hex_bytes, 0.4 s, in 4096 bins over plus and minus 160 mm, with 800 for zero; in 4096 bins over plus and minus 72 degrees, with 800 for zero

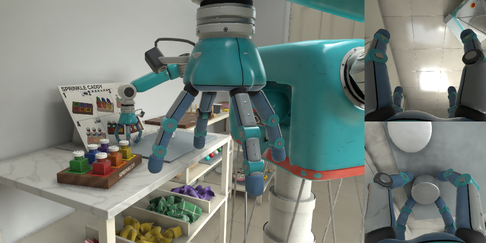R -231 307 1182, 1 100 -1, 15 -1 -99, 54, tips 0 -34 123, 33 0 123, 0 33 123, -33 0 123. L 44 95 297, 0 100 0, -27 0 96, 126, tips 0 73 123, 73 0 123, 0 -73 123, -73 0 123. Base. Camera 335, 0 18 98, 100 -1 0

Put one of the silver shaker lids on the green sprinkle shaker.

7F9801800800800800A418008558007B68007F28007AA7FE8548007FF800800800800800800000800800800800800800800800800800800800800800800
